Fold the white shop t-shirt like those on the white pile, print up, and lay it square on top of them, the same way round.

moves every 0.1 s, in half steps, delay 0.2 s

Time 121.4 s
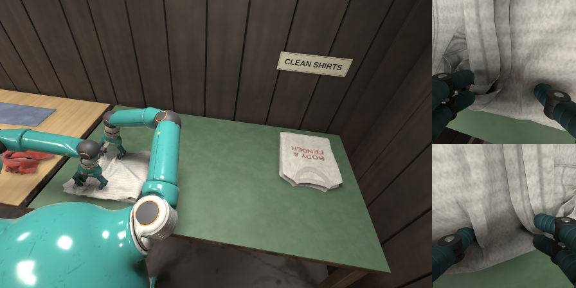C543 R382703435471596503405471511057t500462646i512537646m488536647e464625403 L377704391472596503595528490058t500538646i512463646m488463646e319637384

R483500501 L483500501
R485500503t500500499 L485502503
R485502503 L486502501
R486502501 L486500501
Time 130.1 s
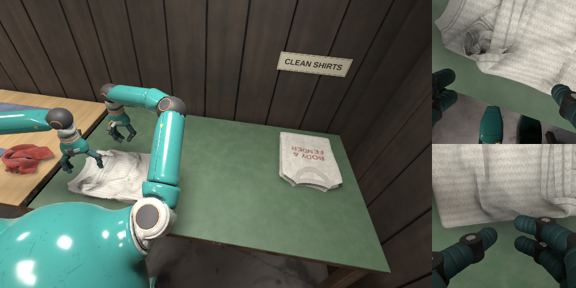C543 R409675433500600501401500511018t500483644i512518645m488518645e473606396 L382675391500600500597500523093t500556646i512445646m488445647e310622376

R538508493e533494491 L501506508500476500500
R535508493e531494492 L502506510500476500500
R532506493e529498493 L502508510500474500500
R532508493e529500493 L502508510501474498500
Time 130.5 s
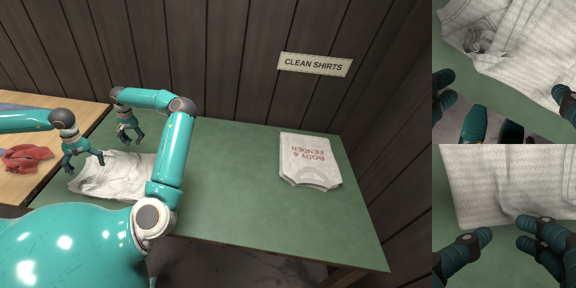C543 R417676432500600501401500511023t500479645i512519647m488520646e481605394 L382676393500600499592500540093t500556646i512445646m488445647e310621376

R529510493e526500493 L502508510501474498500
R526510493 L501508511500472500500
R522512490 L502512513500472500500
R520512488 L507512514500470500500
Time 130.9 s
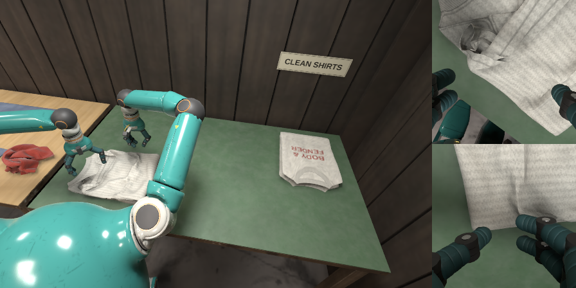C543 R423678430500600501401500511023t500479645i512519647m488520646e487606393 L382678395500600500581500558093t500556646i512445646m488445647e311621376

R517514483 L510514516500468500500
R515518476 L511516517502466501500
R512522471 L513520519502464501500
R510522467 L516520521500464500500
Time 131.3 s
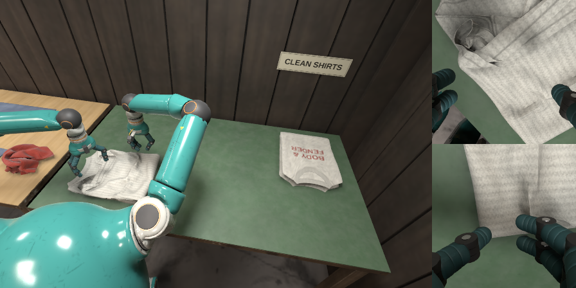C543 R427681427500600501401500511023t500479645i512519647m488520646e491606392 L384681398500600499567500574093t500556646i512445646m488445647e312622377

R507524464 L518522523500466500500
R507526464e511498493 L518522523501468498500
R506526465 L516524521501470498500
R503524469 L514524520500472500500
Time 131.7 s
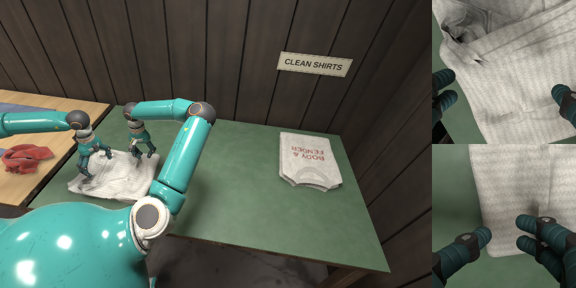C543 R429687419500600501401500511023t500479645i512519647m488520646e495607391 L388686404500600500543500590093t500556646i512445646m488445647e317625381

R502522473 L514522520502476501500
R501524477 L511522517502480501500
R499522483 L510520513500484500500
R499522489 L507520511501486498500
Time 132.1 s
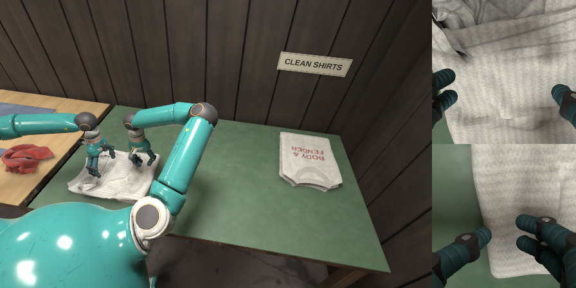C543 R430691414500600501401500511023t500479645i512519647m488520646e496607390 L391690407500600500527500596093t500556646i512445646m488445647e320627382

R498520490 L505520510501490498500
R499520492 L505520510500492500500
R499520492 L506518508500492500500
R501520493 L505518507500492500500
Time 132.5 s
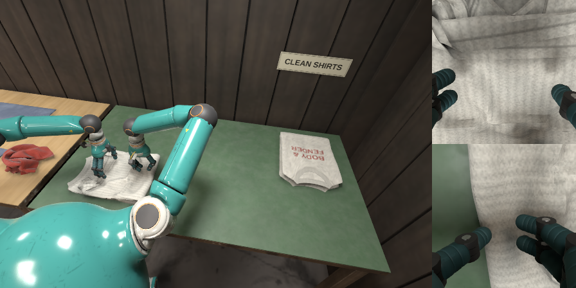C543 R429696411500600500401500511023t500479645i512519647m488520646e496609391 L392695410501600500518500598093t500556646i512445646m488445647e322629384

R500518494e495500503 L505518507500494500500
R498518496 L503518505500496500500
R498516496 L503518505500496500500
R500516497 L502516504
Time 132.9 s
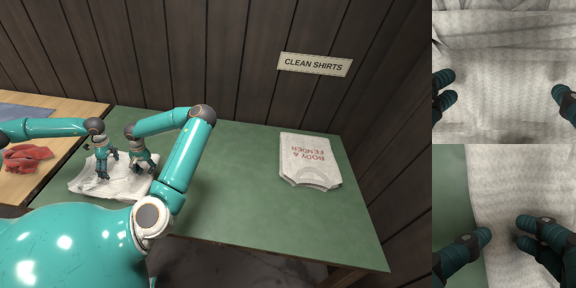C543 R429700410500600500401500511023t500479645i512519647m488520646e495610392 L393699411500600500512500599093t500556646i512445646m488445647e324631385

R500508500 L500508503
hold
R500500500 L500500500
hold
